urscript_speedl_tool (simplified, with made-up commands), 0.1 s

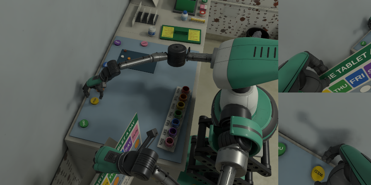R -210 1106 820, -3 99 -17, -97 1 22, 55, tips 15 12 124, 24 82 126, 6 82 125, -10 40 66, -21 39 60. L -81 807 325, -12 99 6, 89 14 -43, 0, tips 14 -39 124, 23 -53 125, 5 -53 124, -10 -43 56, -22 -42 51. Base. Camera 1172, 2 79 61, 100 -2 0

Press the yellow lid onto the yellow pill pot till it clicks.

right: speedl(in_tool([-0.030, 0.023, 0.110, 0.00, 0.00, 0.00]), a=5)
right: rq_move(110)
right: set_thumb([0.000, 0.000, 0.000])
right: set_index([0.000, 0.000, 0.000])
right: set_middle([0.000, 0.000, 0.000])
right: set_ring([0.000, 0.000, 0.000])
right: set_little([0.000, 0.000, 0.000])
left: speedl(in_tool([0.000, 0.000, 0.000, 0.00, 0.00, 0.00]), a=5)
left: rq_move(255)
left: set_thumb([0.000, 0.000, 0.000])
left: set_index([0.000, 0.000, 0.000])
left: set_middle([0.000, 0.000, 0.000])
left: set_ring([0.000, 0.000, 0.000])
left: set_little([0.000, 0.000, 0.000])
set_base([0.000, 0.000, 0.00])
